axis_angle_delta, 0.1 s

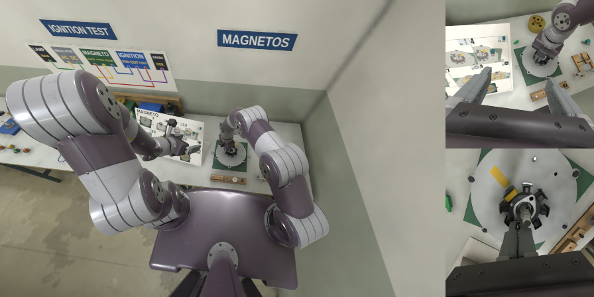R 462 36 886, -1 -1 -100, -79 -61 1, 6. L 348 202 1115, 61 -31 -73, -46 -89 0, 94. Base. Camera 7 9 1687, 49 6 -87, 11 -99 0

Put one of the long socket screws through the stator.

right position: 0.1 0.1 -0.2; rotation: -0.01 0.01 -1.00 5.0; gripper: 0.0
left position: 0.0 0.0 0.0; rotation: 0.37 0.93 -0.05 0.1
